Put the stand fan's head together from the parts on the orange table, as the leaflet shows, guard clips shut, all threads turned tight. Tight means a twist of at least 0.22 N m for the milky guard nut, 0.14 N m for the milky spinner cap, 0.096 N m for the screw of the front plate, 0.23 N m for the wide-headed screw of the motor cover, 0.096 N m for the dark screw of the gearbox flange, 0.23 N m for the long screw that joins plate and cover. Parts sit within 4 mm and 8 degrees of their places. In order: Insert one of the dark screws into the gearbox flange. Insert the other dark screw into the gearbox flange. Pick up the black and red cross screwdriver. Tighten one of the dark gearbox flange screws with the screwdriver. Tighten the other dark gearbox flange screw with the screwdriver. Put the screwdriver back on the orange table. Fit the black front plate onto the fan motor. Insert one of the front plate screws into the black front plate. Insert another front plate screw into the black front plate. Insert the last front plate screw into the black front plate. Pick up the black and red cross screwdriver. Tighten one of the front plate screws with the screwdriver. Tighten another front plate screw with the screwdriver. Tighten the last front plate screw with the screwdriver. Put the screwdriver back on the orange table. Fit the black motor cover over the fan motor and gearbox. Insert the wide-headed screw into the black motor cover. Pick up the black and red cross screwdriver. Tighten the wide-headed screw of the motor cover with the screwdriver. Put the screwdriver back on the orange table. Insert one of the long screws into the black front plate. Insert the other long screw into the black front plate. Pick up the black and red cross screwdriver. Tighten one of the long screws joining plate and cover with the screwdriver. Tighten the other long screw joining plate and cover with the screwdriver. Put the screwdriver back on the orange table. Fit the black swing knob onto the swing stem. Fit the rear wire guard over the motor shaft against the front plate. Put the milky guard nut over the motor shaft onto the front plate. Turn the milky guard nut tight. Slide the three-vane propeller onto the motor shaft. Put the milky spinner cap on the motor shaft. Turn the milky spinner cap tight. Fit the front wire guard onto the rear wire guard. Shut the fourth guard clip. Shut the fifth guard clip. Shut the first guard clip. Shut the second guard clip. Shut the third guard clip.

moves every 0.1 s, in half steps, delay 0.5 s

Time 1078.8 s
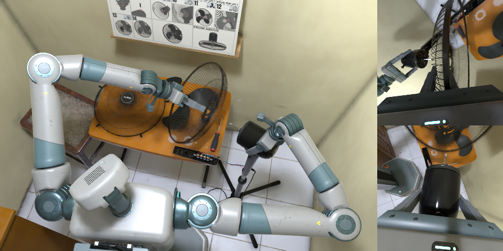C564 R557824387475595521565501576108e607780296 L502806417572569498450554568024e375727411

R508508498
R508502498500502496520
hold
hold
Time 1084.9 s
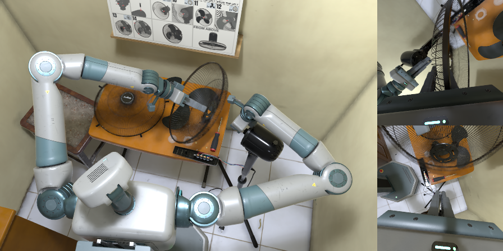C564 R537824405482596520565497576008e605775330 L503806417572570497450554568024e375727411

hold
R492494497
hold
hold
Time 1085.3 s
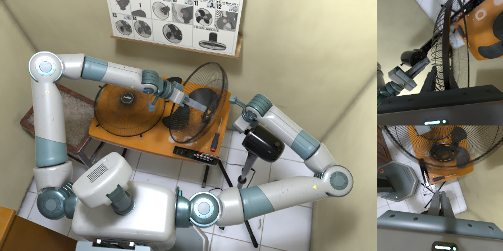C564 R537823405481596520564497576007e605775330 L503806417572570497450554568024e375727411

hold
hold
R498498499
hold
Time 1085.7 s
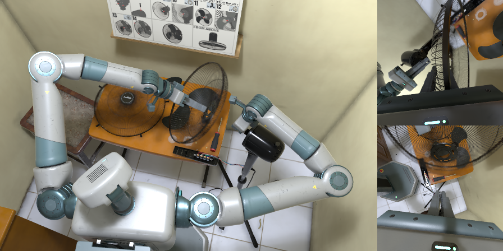C564 R537823405481596520564497577007e605775330 L503806417572570498450554568024e375727411

hold
hold
hold
hold
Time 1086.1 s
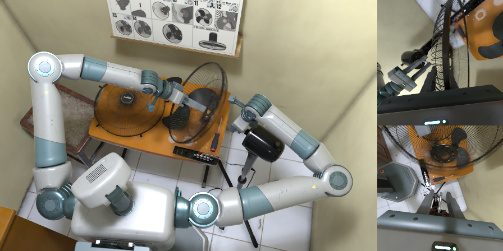C564 R536823405481596520565497576040e605775330 L502806417572569498450554568024e375727411

hold
R501466494500500500540
R506434490500500500540
R515408483501500498540
R522402476499500497540
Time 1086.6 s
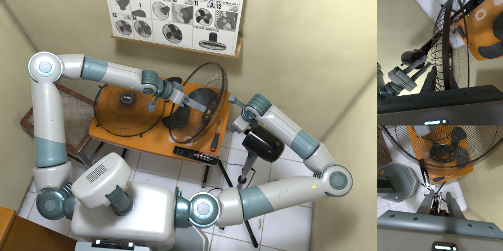C564 R536823405481596520565497576040e605775330 L503806417572569497450554568024e375727411

R544412459498500496531
R564428443494498494500
R583450427491496492500
R592468421491496492500
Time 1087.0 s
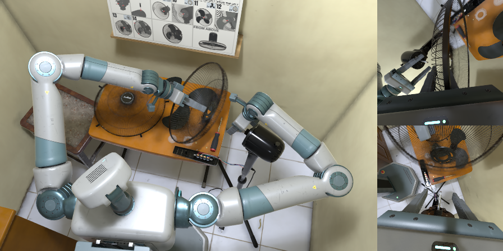C564 R537816404481596520565497576098e605774330 L503806417572569497450554568024e375727411

R589486421493498493500
R584500425
R578514431
R572520437497500498500
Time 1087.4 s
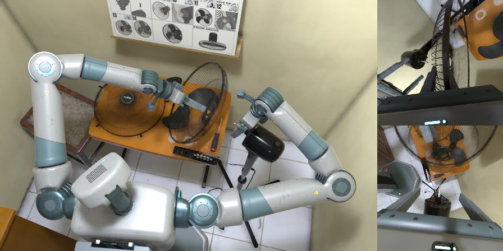C564 R546804397484597518564497576128e606772324 L503806417572569497450554568024e375727411

R552516455
hold
hold
R500500496
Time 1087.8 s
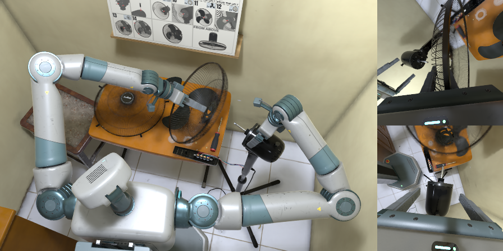C564 R560803385486598515564497577128e608775309 L503806417572569498450554568024e375727411

hold
hold
hold
hold
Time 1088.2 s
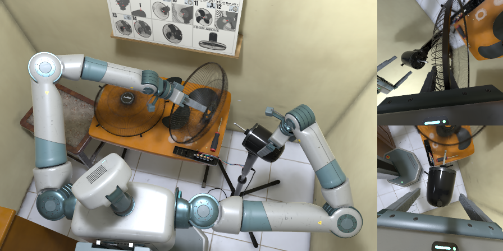C564 R567805379486598514563498577128e607777301 L503806417572570498450554568024e375728411

Le499514506
Le492532516
Le483556527
Le479572534
Le477586537
Le479594537
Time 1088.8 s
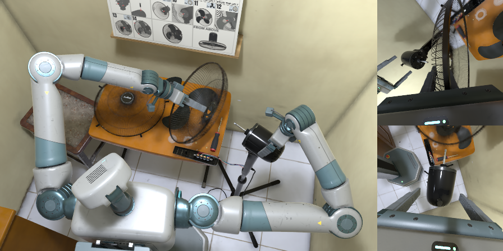C564 R567805379486598514564498577128e607777301 L503806417572570498450554568024e375728411

Le482602536
Le486606534
Le490612531
Le496604526
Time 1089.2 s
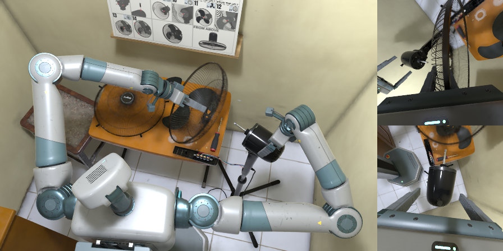C564 R567805379486598514564498577128e607777301 L503806417571570498450554568024e372736415

hold
hold
hold
hold
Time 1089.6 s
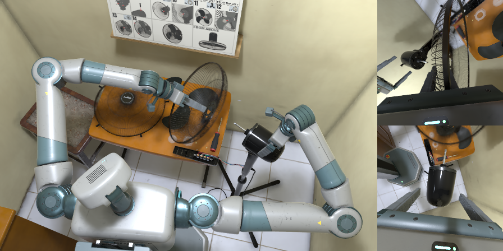C564 R567805379486598514564498577128e607777301 L503806417571570498450553568024e370752421

hold
R497520501500498500500 L513494482507500500500
R496544502499498502500 L530492467514500500500
R493564503 L546492453521500501500
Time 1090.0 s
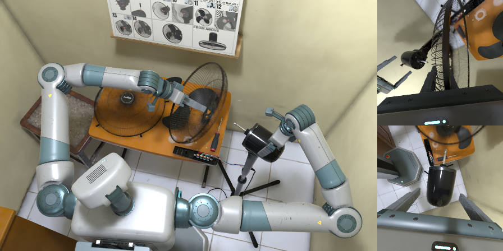C564 R567805379486598514564498577128e607778301 L503806417572570498450554568024e369760423

R491570504 L553492446522502502500
R490570505 L553492446522502502500
R487566506 L550490446521502501500
R490546505 L550490446522502499500
